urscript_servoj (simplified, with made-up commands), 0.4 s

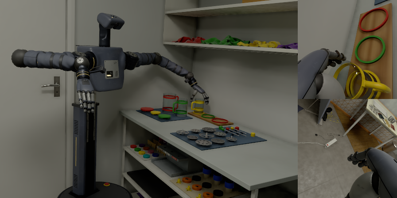R joints 69 101 -68 133 -120 73 -112, 399 -440 240, 0 0 -100, 87 -50 0, 96, tips 15 -12 123, 21 106 124, 4 106 125, -13 107 122, -28 104 102. L joints 61 97 -95 58 147 -37 -57, 344 770 105, 0 0 -100, -98 -18 0, 96, tips 15 16 121, 21 -110 122, 4 -110 123, -13 -111 120, -27 -105 102. Torso joints 720. Base. Camera 1470 -1411 565, -59 79 -19, 80 60 5
right: servoj([1.2050, 1.7640, -1.1869, 2.3255, -2.0965, 1.2702, -1.9468])
right: rq_move(0)
right: set_thumb([0.015, -0.012, 0.123])
right: set_index([0.021, 0.106, 0.124])
right: set_middle([0.004, 0.106, 0.125])
right: set_ring([-0.013, 0.107, 0.122])
right: set_little([-0.028, 0.104, 0.102])
left: servoj([1.0562, 1.6986, -1.6500, 1.0169, 2.5643, -0.6460, -0.9959])
left: rq_move(0)
left: set_thumb([0.015, 0.016, 0.121])
left: set_index([0.021, -0.110, 0.122])
left: set_middle([0.004, -0.110, 0.123])
left: set_ring([-0.013, -0.111, 0.120])
left: set_little([-0.027, -0.105, 0.102])
set_torso([0.720])
set_base([0.000, 0.000, 0.0000])

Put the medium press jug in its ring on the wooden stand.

left: servoj([1.0496, 1.7339, -1.5664, 1.0480, 2.4601, -0.6881, -0.9140])
left: set_little([-0.028, -0.107, 0.100])
set_base([0.000, 0.000, 0.0002])
